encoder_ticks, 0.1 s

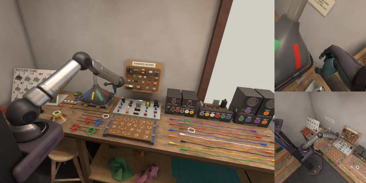R joints 22 65 -5 62 -97 -46 68, 753 -144 117, 30 17 -94, 81 47 34, 20, tips 15 22 124, 15 71 126, 7 44 74, -10 40 66, -22 39 60. Torso joints 683. Base. Camera -330 -552 708, 87 16 -46, 20 -98 3
2293,2791,1988,2751,943,1521,2822,20,15,22,124,15,71,126,7,44,74,-10,40,66,-22,39,60,683,0,0,2048

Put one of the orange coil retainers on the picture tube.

2297,2762,1994,2799,954,1524,2796,20,15,22,124,15,71,125,7,44,75,-10,40,66,-22,39,60,683,0,0,2048
